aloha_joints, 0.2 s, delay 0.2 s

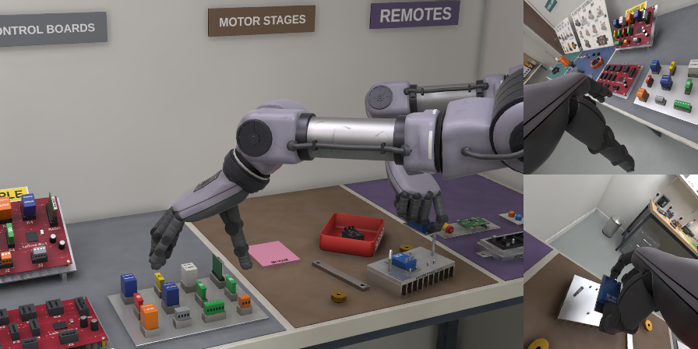R joints 5 25 76 54 -105 -127, 315 -387 956, 0 0 -100, -55 84 0, 19, tips 14 23 108, 23 70 109, 5 45 63, -12 43 56, -28 40 51. L joints 30 -17 54 157 49 -167, 622 -17 1036, 0 0 -100, -100 0 0, 96, tips 15 12 123, 26 -105 124, 5 -106 125, -16 -106 122, -40 -102 103. Torso joints 739. Base. Camera 385 926 1483, 16 -94 -32, -99 -17 2
[0.522, -0.304, 0.951, 2.739, 0.863, -2.910, 1.00, 0.015, 0.012, 0.123, 0.026, -0.105, 0.124, 0.005, -0.106, 0.125, -0.016, -0.106, 0.122, -0.040, -0.102, 0.103, 0.084, 0.434, 1.318, 0.944, -1.833, -2.225, 0.20, 0.014, 0.023, 0.108, 0.023, 0.070, 0.109, 0.005, 0.045, 0.063, -0.012, 0.043, 0.056, -0.028, 0.040, 0.051, 0.739, 0.000, 0.000, 0.000]

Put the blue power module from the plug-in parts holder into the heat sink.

[0.521, -0.304, 0.951, 2.739, 0.862, -2.910, 1.00, 0.015, 0.012, 0.123, 0.026, -0.105, 0.124, 0.005, -0.106, 0.125, -0.016, -0.106, 0.122, -0.040, -0.102, 0.103, 0.156, 0.367, 1.096, 0.810, -1.765, -2.401, 0.04, 0.016, 0.032, 0.105, 0.022, 0.061, 0.106, 0.005, 0.045, 0.063, -0.012, 0.043, 0.056, -0.027, 0.040, 0.052, 0.739, 0.000, 0.000, 0.000]
